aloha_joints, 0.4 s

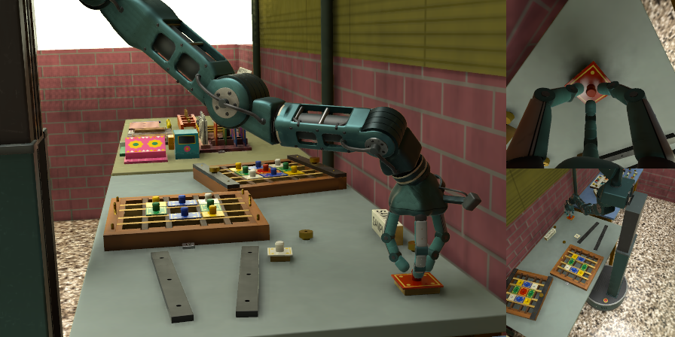R joints 38 45 43 34 -65 118, 564 -303 42, 0 -1 -100, -96 -27 0, 26, tips 0 -21 152, 18 11 153, -18 11 152. Torso joints 702. Base. Camera 104 -1409 438, 16 97 -19, 98 -17 -3
[0.656, 0.783, 0.746, 0.595, -1.137, 2.067, 0.17, 0.000, -0.021, 0.152, 0.018, 0.011, 0.153, -0.018, 0.011, 0.152, 0.702, 0.000, 0.000, 0.000]

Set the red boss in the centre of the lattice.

[0.656, 0.794, 0.689, 0.608, -1.098, 2.037, 0.11, 0.000, -0.017, 0.151, 0.013, 0.008, 0.151, -0.014, 0.008, 0.150, 0.702, 0.000, 0.000, 0.000]
